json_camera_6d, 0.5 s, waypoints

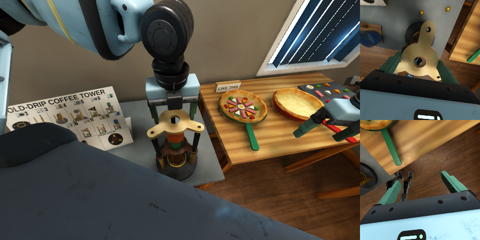R 417 45 362, 0 62 78, 99 9 -7, 104. L -16 -8 349, 0 62 78, 99 -11 9, 91. Base. Head 20 52. Camera 1354, 0 -62 -78
{"right": {"position": [0.417, 0.045, 0.362], "rotation": [0.112, -0.778, 0.618, 0.994, 0.088, -0.068], "gripper": 0.104}, "left": {"position": [-0.016, -0.008, 0.349], "rotation": [-0.144, -0.775, 0.616, 0.990, -0.113, 0.089], "gripper": 0.091}, "base": [0.000, 0.000, 0.000], "head": [0.352, 0.901]}

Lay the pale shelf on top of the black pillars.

{"right": {"position": [0.417, 0.045, 0.362], "rotation": [0.112, -0.779, 0.617, 0.994, 0.089, -0.068], "gripper": 0.104}, "left": {"position": [-0.016, 0.005, 0.365], "rotation": [-0.144, -0.774, 0.616, 0.990, -0.114, 0.089], "gripper": 0.085}, "base": [0.000, 0.000, 0.000], "head": [0.352, 0.901]}
